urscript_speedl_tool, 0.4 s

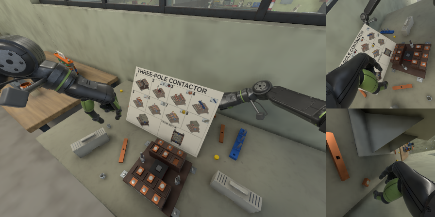R 297 468 480, -3 88 47, -100 -1 -5, 23, tips 15 20 124, 15 73 126, 7 44 74, -10 40 66, -21 39 60. L -168 283 250, 0 100 1, -95 0 -30, 18, tips 15 -24 125, 15 -70 126, 7 -43 74, -10 -40 66, -21 -39 59. Base. Camera 535, 0 70 72, 100 0 0

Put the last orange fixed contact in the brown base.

speedl(in_tool([0.031, 0.004, 0.050, -0.09, 0.01, -0.19]), a=5) # right
rq_move(201) # right
set_thumb([0.000, 0.005, 0.000]) # right
set_index([0.000, -0.006, 0.000]) # right
set_middle([0.000, 0.000, 0.000]) # right
set_ring([0.000, 0.000, 0.000]) # right
set_little([0.000, 0.000, 0.000]) # right
speedl(in_tool([0.000, 0.000, 0.000, 0.00, 0.00, 0.00]), a=5) # left
rq_move(206) # left
set_thumb([0.000, 0.000, 0.000]) # left
set_index([0.000, 0.000, 0.000]) # left
set_middle([0.000, 0.000, 0.000]) # left
set_ring([0.000, 0.000, 0.000]) # left
set_little([0.000, 0.000, 0.000]) # left
set_base([0.000, 0.000, 0.000])
